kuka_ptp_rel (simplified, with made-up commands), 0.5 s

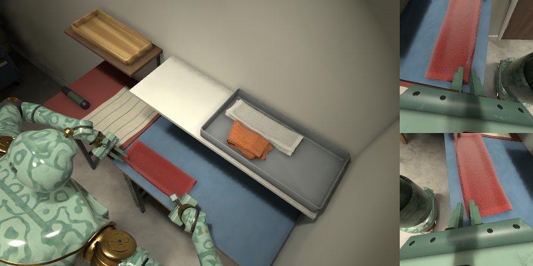R joints 67 80 -87 131 -100 31 -68, 393 -197 813, 25 69 -68, 94 -1 34, 16. L joints 60 60 -76 133 -136 50 -39, 402 100 812, 24 -64 -73, -94 2 -33, 16. Torso joints 234. Base. Camera 96 -479 1960, 45 29 -84, 60 -80 5

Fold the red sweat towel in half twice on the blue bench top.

R: PTP_REL {A1 12.70, A2 -8.26, A3 -0.45, A4 10.34, A5 -32.89, A6 33.35, A7 16.26}
R: GRIP(41.9)
L: PTP_REL {A1 5.31, A2 4.38, A3 1.13, A4 7.58, A5 -3.19, A6 12.87, A7 1.90}
L: GRIP(22.0)
